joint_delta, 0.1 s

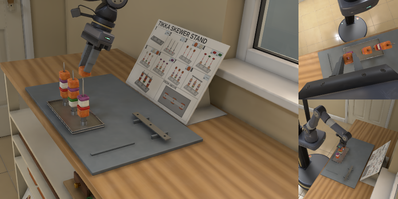R joints 14 38 67 -5 99 -14, 470 -120 214, -41 1 -91, 0 100 1, 28. Torso joints 532. Base. Camera 56 -1072 585, 51 75 -42, 84 -54 6

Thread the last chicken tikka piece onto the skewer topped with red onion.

R502495521499484500498 B500500500
